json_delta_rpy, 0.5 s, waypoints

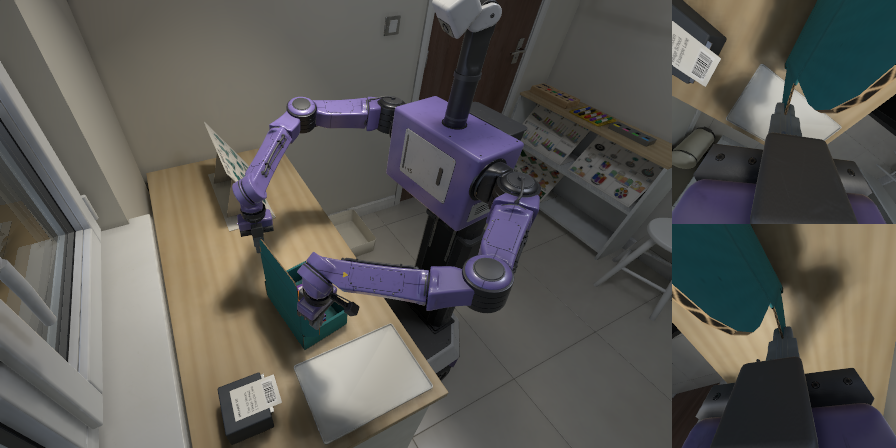R 602 -160 932, 2 7 -100, 97 -25 1, 2. L 581 156 932, 3 -6 -100, -93 -37 0, 2. Base. Camera 812 597 1746, -39 -61 -69, -85 52 2

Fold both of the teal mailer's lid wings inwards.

{"right": {"position": {"x": -19.4, "y": 10.1, "z": 0.7}, "rotation": {"roll": 0.4, "pitch": 0.4, "yaw": -23.9}, "grip": 0.00}, "left": {"position": {"x": -18.1, "y": -12.6, "z": -0.3}, "rotation": {"roll": -0.3, "pitch": 0.5, "yaw": 24.0}, "grip": 0.01}}
